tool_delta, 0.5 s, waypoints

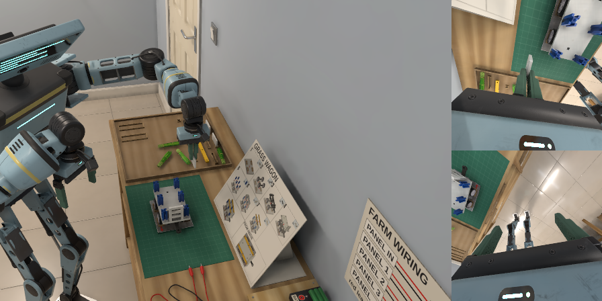R -371 889 999, 0 100 0, -42 0 -91, 110. L -72 1051 1394, 0 100 0, -95 0 -30, 5. Base. Camera 1220, 3 59 81, 100 -5 0

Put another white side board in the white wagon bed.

R500500500 L627562503500500499496
